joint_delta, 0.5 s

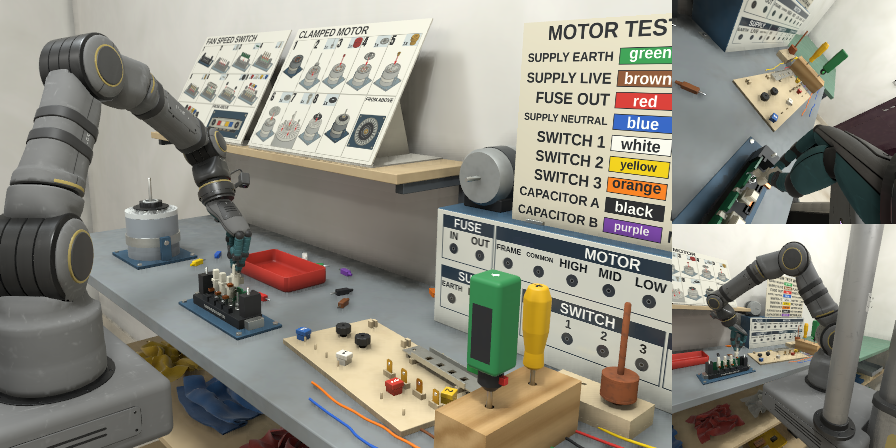R joints -47 26 -17 97 -18 77 132, 418 153 108, 0 11 -99, -7 -99 -11, 0, tips 13 31 104, 14 47 105, 6 37 53. Torso joints 503. Base. Camera -135 -810 442, 61 76 -23, 78 -63 0

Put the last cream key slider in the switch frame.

R480536498486469515521500t502509497i502490497m500500500 B500500500
